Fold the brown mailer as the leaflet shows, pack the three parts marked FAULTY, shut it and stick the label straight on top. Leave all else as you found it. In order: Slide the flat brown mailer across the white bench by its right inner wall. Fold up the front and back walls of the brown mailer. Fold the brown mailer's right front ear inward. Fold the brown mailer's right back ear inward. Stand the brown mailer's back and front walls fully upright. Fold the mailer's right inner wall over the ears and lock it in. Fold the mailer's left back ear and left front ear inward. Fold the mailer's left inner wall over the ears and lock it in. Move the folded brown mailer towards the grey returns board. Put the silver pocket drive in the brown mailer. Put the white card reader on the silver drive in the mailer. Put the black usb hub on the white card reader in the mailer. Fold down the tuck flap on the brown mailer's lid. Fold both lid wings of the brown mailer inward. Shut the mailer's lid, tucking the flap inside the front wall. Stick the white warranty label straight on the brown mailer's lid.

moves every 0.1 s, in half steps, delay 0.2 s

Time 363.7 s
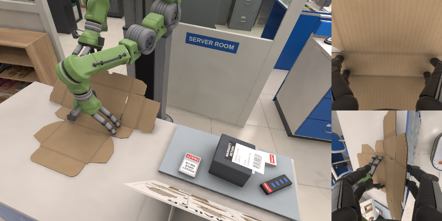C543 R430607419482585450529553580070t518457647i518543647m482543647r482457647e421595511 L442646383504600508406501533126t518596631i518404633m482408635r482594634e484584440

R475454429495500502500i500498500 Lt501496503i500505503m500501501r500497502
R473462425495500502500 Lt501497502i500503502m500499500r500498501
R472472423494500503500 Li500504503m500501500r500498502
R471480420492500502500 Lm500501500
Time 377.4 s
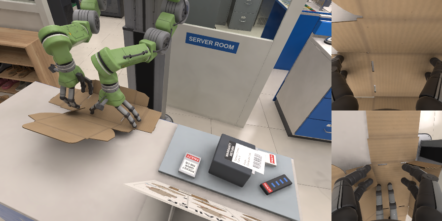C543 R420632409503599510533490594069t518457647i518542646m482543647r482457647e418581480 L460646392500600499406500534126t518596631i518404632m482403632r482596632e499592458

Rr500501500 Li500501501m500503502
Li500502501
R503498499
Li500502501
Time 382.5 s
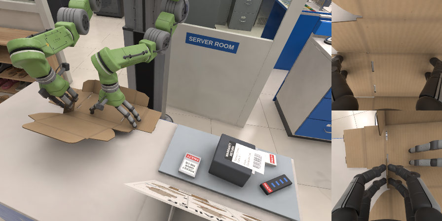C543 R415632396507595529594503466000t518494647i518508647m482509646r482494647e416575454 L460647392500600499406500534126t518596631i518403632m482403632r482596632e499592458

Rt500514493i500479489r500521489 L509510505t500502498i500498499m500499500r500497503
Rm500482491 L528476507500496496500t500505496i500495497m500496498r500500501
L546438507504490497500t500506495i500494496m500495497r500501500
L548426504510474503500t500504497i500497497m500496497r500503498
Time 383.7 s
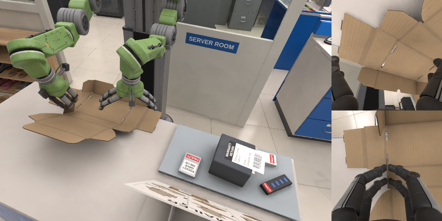C543 R415632395507596527594503466000t518495646i518508647m482509646r482495647e417578458 L476631394482596521404488474126t518600627i518398629m482398629r482601629e507585454

R511502538446500518500 L527486506523450513500
R510506535446500518500 L528490504523450513500
R509510533446500518500 L526490503524450511500
R509514533446500518500e505540574 L525490505524448511500e520478513
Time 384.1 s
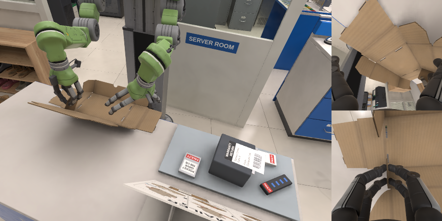C543 R418632402493599486594502465000t518495646i518508647m482509646r482495647e420596483 L482628394462588527425488435126t518600627i518398629m482398629r482601629e511585454

R509516533446500518500 L527488506523448513500
R508520532442500518500 L527488506523448513500
R509520530446500516500 L524490506521454512500
R506514517465500510500 L516494504512470507500
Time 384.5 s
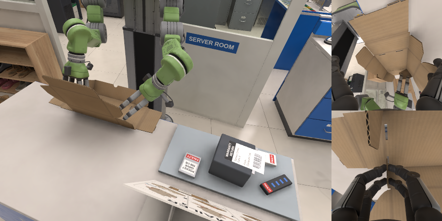C543 R419634407480585451594501465000t518495646i518508646m482509646r482495647e420606510 L487626395444580524456496410126t518600627i518398629m482398629r482601630e515583457

R503506506t500513493i500479490m500481490r500520489
hold
hold
hold
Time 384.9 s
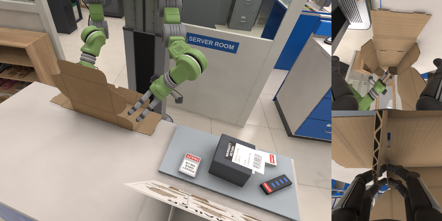C543 R420636409477576439593500464000t518495646i518508646m482509646r482495647e419607520 L489625395439577520468499405126t518600627i518398629m482398629r482601629e516586458

hold
L497496505500500500500
hold
hold
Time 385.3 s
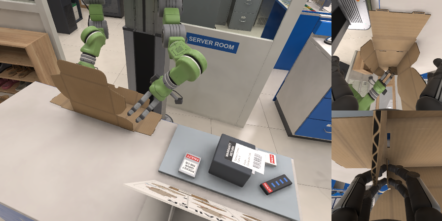C543 R420636408477576439593500465000t518495646i518508647m482509646r482495647e419607520 L489625395439577520468500405126t518600627i518398629m482398629r482601629e516585459

hold
L475524509500504500500
L449546513500506500500
L440552513500506500500
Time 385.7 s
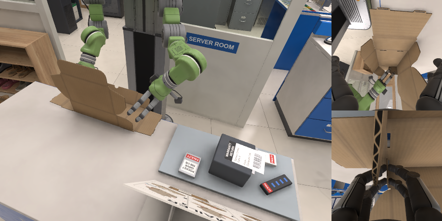C543 R420636408477576439593500465000t518495646i518508647m482509646r482495647e418607520 L487626396439577521467500405126t518600627i518398628m482398629r482601629e516587459

L447544509500504500500
L455542507
L462536507
L477520505r500502499
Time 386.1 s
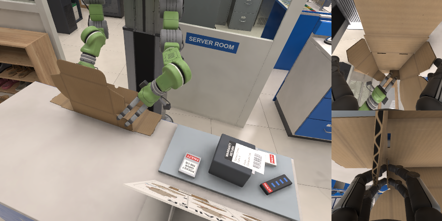C543 R420636408477576439593500464000t518495646i518508647m482508646r482495647e419607520 L477636398440577523464501407126t518600627i518398629m482398629r482601629e513594460

hold
Li500503502r500501499
hold
Li500502502r500499501
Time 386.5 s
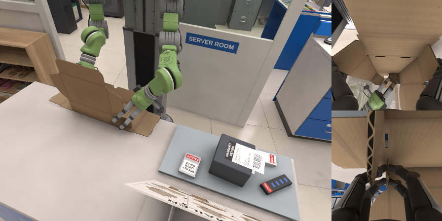C543 R419636409476576439593500464000t518495646i518509647m482507645r482493647e419607520 L473639398440577523464501407126t518601627i518396627m482398629r482603628e512595460

Lt500497503i500504503m500504503r500496503
Lt500489510i500513510m500513510r500487510
Lt500478517i500523516m500522515r500478515
Lt500476516i500527517m500524514r500475515
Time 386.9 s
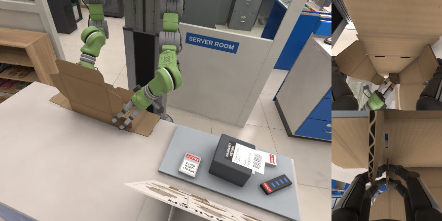C543 R419636408476576439593500464000t518495646i518509647m482507645r482493647e419607520 L473639398440577523465501407126t518598630i518399629m482402632r482599631e512595460

Lt500484510i500521512m500517509
Lm500510505r500482510
Li500507503m500506503r500485507
Lm500506503r500484508
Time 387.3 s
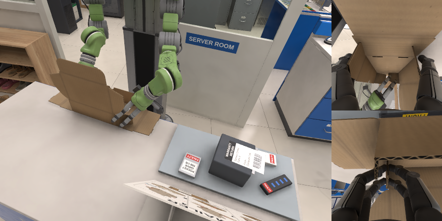C543 R419636408476576439593500464000t518495646i518509647m482507645r482493647e418607520 L473639397440577522465500406126t518575646i518423645m482422644r482585641e512595460

Rt500512494m500484491r500523488 Li500503502m500507503r500482508
Lm500507503r500481508
Lr500483507
R502498501t500507497i500488495m500491496r500513494 Lt500495500i500499500m500502501r500492504
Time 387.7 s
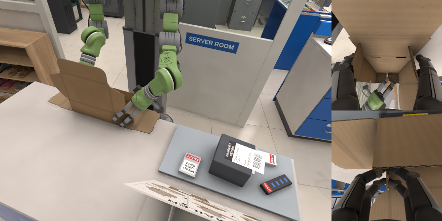C543 R419636409477576439593500464000t519495646i518509647m482507645r482493647e418607520 L473639397439576522466500406126t518574647i518427647m482425646r482578645e512595461

R503498504500496500500t500501500i500499500m500499500r500501500e501498498 Li500499499m500501501r500496502e498510499
Rt500499500i500501500m500501500r500499500 L498504508501502498500i500499499
R502498505t500499500i500501500m500502500r500499500 L498504508t500497500m500502501
R502498505t500498499i500501499m500502499r500499499 L496504507t500497500r500495502
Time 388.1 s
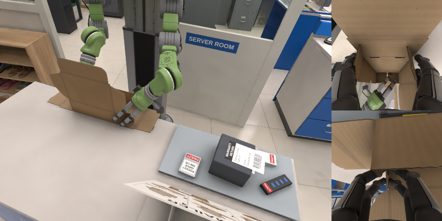C543 R420636409477576439594500465001t519494647i518511648m482508646r482491648e418607521 L473639398439576522466500406126t518569647i518427647m482423646r482579644e512597461

R499498506500498500500t500498499i500502499m500503500r500499499 L496504507500500500500m500503501
R499498506t500491500i500507499m500508501r500492499 Lt500498500
R499498506500498500500t500484500i500512499m500514501r500486498
R501488510t500483500i500515500m500518501r500483499
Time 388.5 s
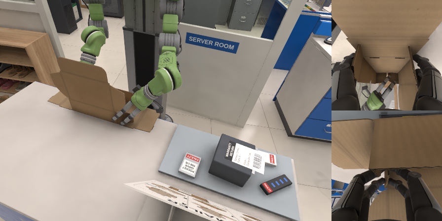C543 R420636410478576438594500466005t519491646i518512647m482510646r482488647e418607522 L472639398439576522466500406124t518566647i518426647m482423645r482578644e512597461

R505462516t500483500i500517500m500519500r500483500 Lt500501501i500504502m500508503r500491504
R503440524503492504500t500487500i500514500m500516500r500487500 Lt500496502i500512504m500515505r500484506
R495430534510478508500m500508500r500492500 Lt500490502i500519505m500522506r500477507
R483444539517464514500i500504500 Lt500490502i500517504m500521506r500477506
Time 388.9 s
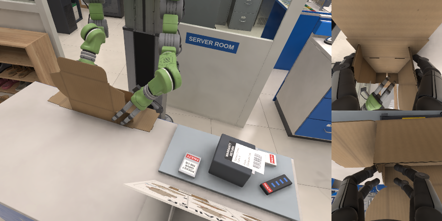C543 R420631412479576438594500467043t519470646i518530647m482530647r482470646e418606523 L472639398439576522466500406122t518567647i518428648m482425646r482577645e512597461

R472472535525452521500 Li500511502
R465496531529444523500 Lm500520506
R463504530530442524500 L503502504
R463504530530442524500
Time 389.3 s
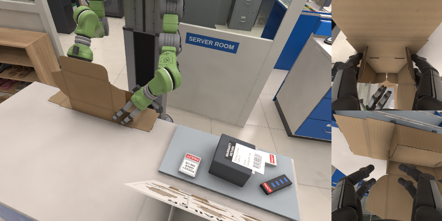C543 R417622419486582444599514496055t519465646i518535647m482535647r482465646e419604523 L472639398439576522466500406109t518563649i518437650m482428647r482573647e512597461

R464504528530442524500
R465506531528440524500 Lm500520505
R466508532528440524500
R465512535524440527500
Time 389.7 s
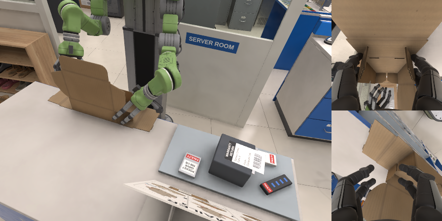C543 R409624425493591458588525540055t519465646i518535647m482535647r482465646e420601520 L472639398439576522466500406109t518562649i518437650m482427647r482573647e512597461

R462520540518440530500
R460534551507442533500
R463554559490448535500
R468570553480458528500
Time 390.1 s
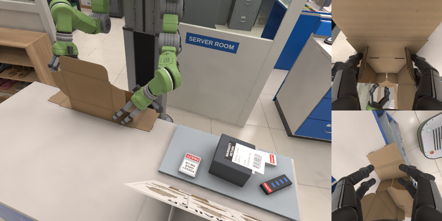C543 R401627433490594468557531576055t519465646i518535647m482535647r482465646e422598525 L472639399439576522466500406109t518562649i518437650m482428647r482573647e512597462

R481576526484476516500
R485562490492492507500
R482532458
R481508451
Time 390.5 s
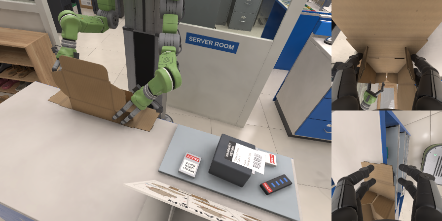C543 R395643440484589456530546583055t519465646i518536647m482535647r482465646e428600539 L472639399439576522466500406109t518562649i518437650m482428647r482573647e512597462

R490498472
hold
hold
hold
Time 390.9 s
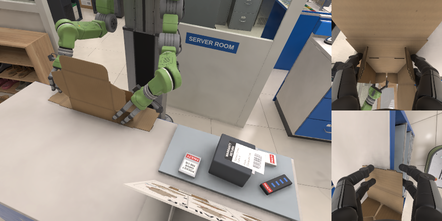C543 R393644433484589456530547583055t519465646i518536647m482535647r482465646e426602533 L472639399439576522466500406109t518562649i518437650m482427647r482572647e512597462

R500498500
R496492500
R484476500500498500500
R479456500497496501500
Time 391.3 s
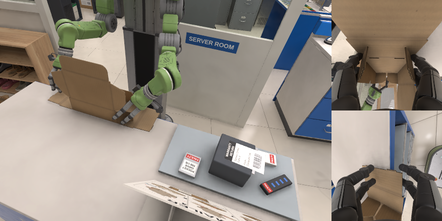C543 R392643433484588456530547583055t519465646i518536647m482536647r482465646e426602533 L472639399439576522466500406109t518562649i518437650m482427647r482572647e512597462

R492440498494498503500
R509434496490502501500
R517434494490504497500
R519438490491510488500
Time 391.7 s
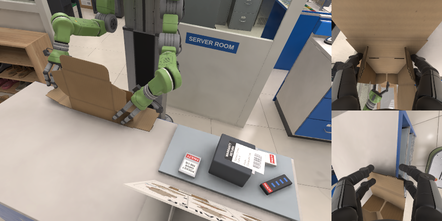C543 R391632433484586452529550581055t519465646i518536647m482537647r482465646e426601532 L472639399439576522466500406109t518562649i518437650m482427647r482573647e512597462

R521446487494520478500
R519460486498526467500m500498499
R517474486501532457500m500497499
R514484487506536453500
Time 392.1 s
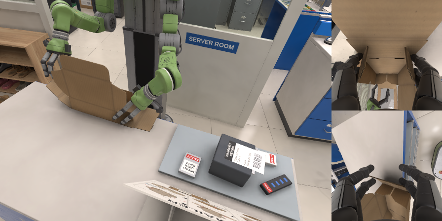C543 R394622430488586450542550576055t519465646i518536647m482537647r482465646e424600527 L472639399439576522466500406109t518562649i518437650m482427647r482573647e512597462

R512488486508536452500 Lm500521506
R514494487510536453500m500497500
R516498488513536455500 Lm500520505
R518500487516536454500
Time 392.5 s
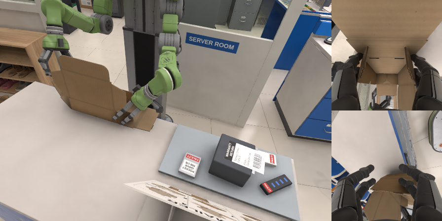C543 R398619427507589455576525561055t519465646i518536647m482535646r482465646e421600517 L472639399439576522466500406109t518562649i518437650m482427647r482573647e512597462

R519500486518536455500m500500501
R521502487519538458500
R523504488520538461500
R526504489521538461500m500501500
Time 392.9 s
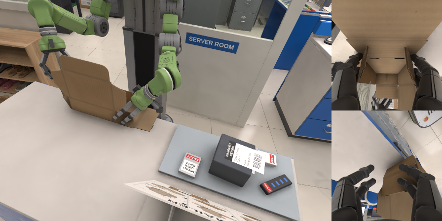C543 R403619424524589462592492539055t519465646i518536647m482533647r482465646e417599509 L472639399439576522466500406109t518562649i518437650m482428647r482573647e512597462

R526504489523538462500m500502500
R532504488523540462500
R537506486525540463500m500503500
R540510481526538466500
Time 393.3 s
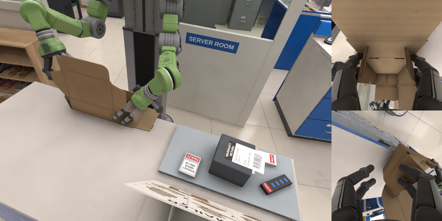C543 R409620422539586467592462508055t519465646i518536647m482533647r482465646e415600505 L472639399439576522466500406109t518562649i518437650m482428647r482573647e512597462

R543516476528534470500
R543524471521530482500m500503500
R535530465508524502500m500502500 Li500508502
R527532467495520522500i500507501m500499500
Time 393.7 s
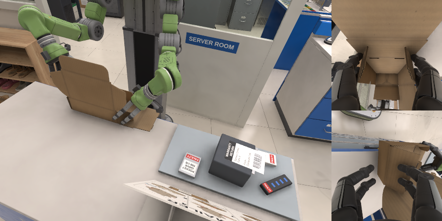C543 R417623417548583472581445478050t519465646i518530645m482536647r482465646e414601500 L472639399439576522466500406109t519562649i518437650m482428647r482573647e512597462

R515526476485518540500i500506501m500499500
R508520486479518550500 Li500509502
R502514492476516555500
R500510496479510546500i500500501
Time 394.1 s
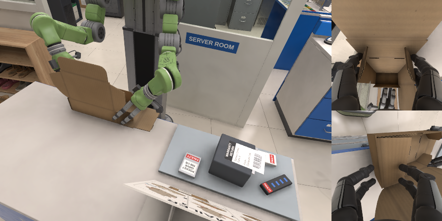C543 R420629411523589460588463470058t519464646i518538646m482536647r482465646e418604505 L472639399439576522466500406109t518562649i518437650m482427647r482573647e512597462

R498506499488506525500 Li500508502
Ri500497500 Lr500479506
R497502501499500502500i500496500
R499502502i500494500
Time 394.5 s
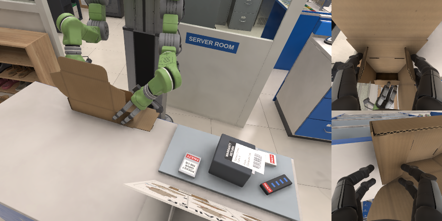C543 R420630410503587451592479468060t519465646i518541647m482536647r482465646e420605511 L472639399439577522466500406109t518562649i518437650m482427647r482573646e512597462

Ri500494500
Ri500493500 L499498502500500500500
Ri500492499
Ri500492499
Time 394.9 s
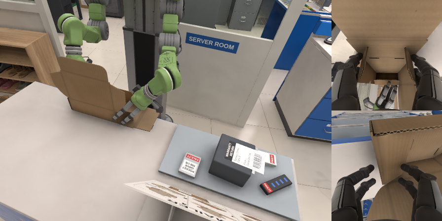C543 R420630410503587451593479468059t519465646i518540647m482536647r482465646e420605512 L472639399439576522466500406109t518562649i518437650m482427647r482573647e512597462

Ri500492499
Ri500495499 Lm500520505r500480505
R497502501498500504500t500505500i500499500m500495500r500505500 Lt500497501i500503501m500509503r500491503
R495506497496500507500 Lt500501500i500499500m500499500r500500501
